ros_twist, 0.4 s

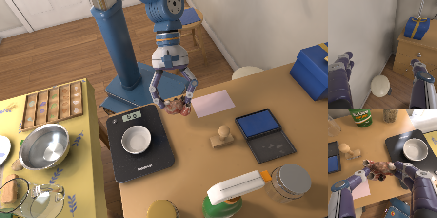R 550 -452 106, 31 -49 -82, -85 -53 0, 54, tips 0 -37 145, 12 34 147, -12 34 147. L 629 231 188, 82 -21 -53, -31 -94 -11, 126, tips 0 75 145, 12 -74 147, -12 -74 147. Camera 731 -732 556, -35 44 -82, 87 49 -11

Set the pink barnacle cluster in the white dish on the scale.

right_twist: {linear: {x: -0.104, y: -0.178, z: 0.010}, angular: {x: -0.01, y: 0.00, z: -0.50}}
right_gripper: {position: 0.039}
right_thumb: {thumb_x: 0.000, thumb_y: 0.000, thumb_z: 0.000}
right_index: {index_x: 0.000, index_y: 0.000, index_z: 0.000}
right_middle: {middle_x: 0.000, middle_y: 0.000, middle_z: 0.000}
left_twist: {linear: {x: 0.000, y: 0.000, z: 0.000}, angular: {x: 0.00, y: 0.00, z: 0.00}}
left_gripper: {position: 0.126}
left_thumb: {thumb_x: 0.000, thumb_y: 0.000, thumb_z: 0.000}
left_index: {index_x: 0.000, index_y: 0.000, index_z: 0.000}
left_middle: {middle_x: 0.000, middle_y: 0.000, middle_z: 0.000}
